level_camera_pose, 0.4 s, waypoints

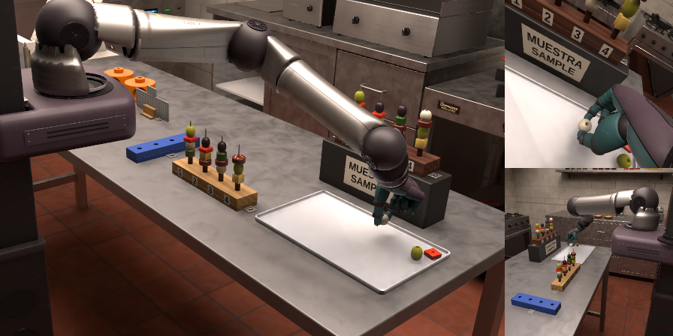R 298 607 1142, -13 98 16, 76 0 65, 8, tips 15 29 124, 15 61 125, 6 44 68, -10 40 60, -21 40 54. Base. Camera 657, 2 41 91, 100 -5 0
R575652535487598516576500565008t500500500i500500500m500500500r500500500l500500500 B500500500

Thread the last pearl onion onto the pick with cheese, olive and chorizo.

R555639544486598516576500565000t501509498i501491497m500500496r500501497l500501498
